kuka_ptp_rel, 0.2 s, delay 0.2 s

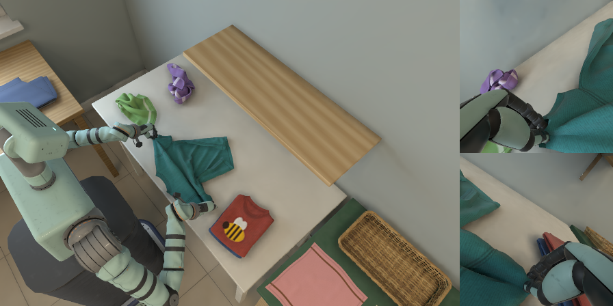R joints 11 39 -32 124 23 -94 105, 427 -226 22, 20 10 -97, 89 -43 14, 0, tips 15 36 103, 18 47 106, 7 42 104. L joints 10 34 -25 119 24 -85 86, 453 222 22, 19 -12 -97, -94 -30 -14, 0, tips 12 -34 105, 18 -44 105, 3 -41 104. Torso joints 253. Base. Camera 176 -643 1276, 34 39 -86, 76 -65 0

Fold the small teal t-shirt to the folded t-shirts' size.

R: PTP_REL {A1 0.18, A2 -0.24, A3 0.15, A4 -0.10, A5 0.28, A6 -0.64, A7 0.00}
R: GRIP(19.3)
R: SET_thumb({thumb_x -2.1, thumb_y -25.6, thumb_z 7.9})
R: SET_index({index_x 0.8, index_y 19.8, index_z 4.9})
R: SET_middle({middle_x -0.2, middle_y 15.0, middle_z 3.4})
L: PTP_REL {A1 0.19, A2 -0.10, A3 0.11, A4 0.06, A5 0.45, A6 -0.64, A7 -0.06}
L: GRIP(19.3)
L: SET_thumb({thumb_x -2.4, thumb_y 27.9, thumb_z 8.3})
L: SET_index({index_x 0.8, index_y -20.4, index_z 4.9})
L: SET_middle({middle_x -0.1, middle_y -15.0, middle_z 2.9})
